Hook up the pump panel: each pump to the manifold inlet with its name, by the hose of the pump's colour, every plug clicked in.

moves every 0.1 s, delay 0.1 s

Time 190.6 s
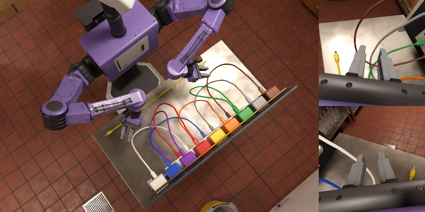C578 R459786270473558424406502535026e403717286 L559787354579559516522496403027e562722407

R459522510500527502500 L509520543503479499500e504503509
R460523511500527502500 L508520543502479499500e503502510
R461525512500526501500 L506523541502479500500e504504508
R467534515500522501500 L500532536502482500500
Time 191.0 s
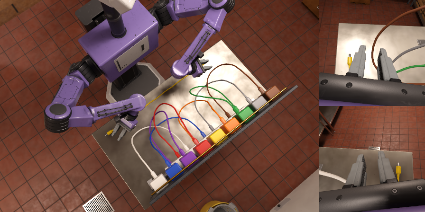C578 R446793273451558435420501560026e405719284 L561794367574558535543499410027e563724410

R474544519500517501500 L494543529502486500500
R482555524500512501500 L487555521501490500500
R487560526500508500500 L483561515501493500500
R490555526 L483555511
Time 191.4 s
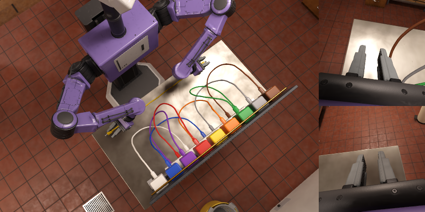C578 R436808279437557447436500577026e408727279 L560808378566557548559500419027e566729408

R492544522501503499500 L485543508500497501500
R494527515 L490526505
R497514509
hold
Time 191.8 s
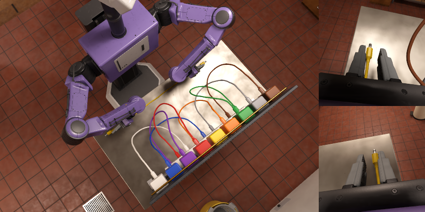C578 R434821285436557449438500579026e414739274 L556821380565557551561501421027e569741401

hold
L500501500
hold
R498502499 L501502501
R493508495 L506509505
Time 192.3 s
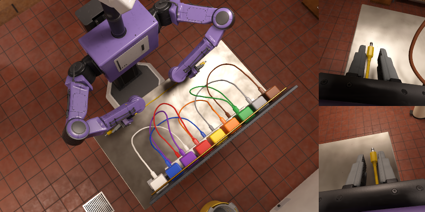C578 R434822286436558450438500579026e415740273 L555822380564557551562501421027e569742401

R487516490 L512517510
R485522488 L515523512
R486524489 L514524511
R490522493 L509522508
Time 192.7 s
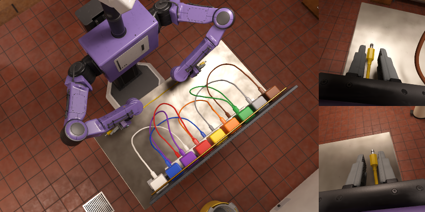C578 R430826283436558450438500579026e412742272 L559826383564557551562501421027e571745403

R495518496 L505518504
R498512499
L501506500
hold
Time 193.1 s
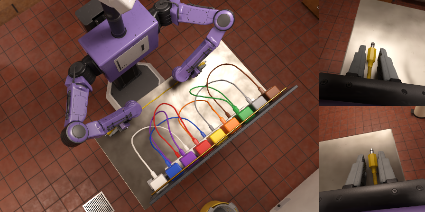C578 R429832282436558450438500579026e411746271 L561832384564557551562501421027e572749404

hold
R500500500500500500474 L500500501500500499474
hold
hold
